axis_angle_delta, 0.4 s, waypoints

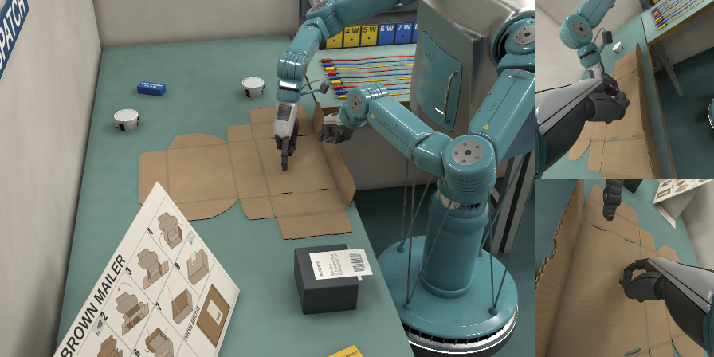R 487 -109 784, -14 -17 -98, 61 76 -22, 0, tips 33 78 94, 30 113 120, 6 40 64. L 409 46 864, 0 0 -100, -34 94 0, 0, tips 33 -78 94, 17 -114 119, 5 -41 64. Base. Camera 914 1274 1753, -21 -78 -59, -96 27 -1

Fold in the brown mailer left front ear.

right position: -0.4 -0.5 -1.3; rotation: -0.81 0.59 0.02 3.5; thumb: 0.1 0.0 0.1; index: -0.1 -1.0 0.4; middle: 0.0 0.0 0.0
left position: -4.1 9.2 0.9; rotation: 0.44 0.21 0.87 9.0; thumb: 0.0 0.0 0.0; index: 1.2 0.4 0.3; middle: 0.0 0.0 0.0
base: 0.0 0.0 0.0
